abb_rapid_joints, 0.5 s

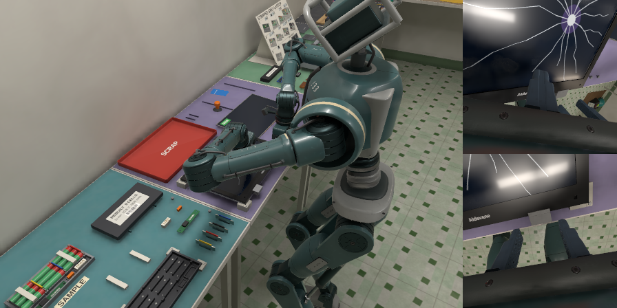R joints 79 39 -108 139 -115 81 -72, 245 -118 78, 0 0 -100, -8 -100 0, 54. L joints 74 32 -101 115 74 -49 80, 338 -19 72, -4 -50 -86, -7 -86 50, 0. Torso joints 405. Base. Camera -59 1031 937, 33 -73 -60, -92 -40 -1
T_ROB_R: MoveAbsJ [79.0,38.5,-108.2,139.0,-114.7,80.9,-71.6], vmax, fine, tool0;
T_ROB_R: g_MoveTo 54.2;
T_ROB_L: MoveAbsJ [73.9,32.0,-101.1,115.3,74.3,-48.8,79.9], vmax, fine, tool0;
T_ROB_L: g_MoveTo 0.0;
Set_torso [404.7];
Set_base [0.0,0.0,0.0];

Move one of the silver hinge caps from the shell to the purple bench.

T_ROB_R: MoveAbsJ [75.4,38.6,-111.3,136.1,-120.2,78.5,-72.6], vmax, fine, tool0;
T_ROB_L: MoveAbsJ [69.8,30.9,-102.8,111.4,71.2,-46.1,78.0], vmax, fine, tool0;
T_ROB_L: g_MoveTo 0.2;
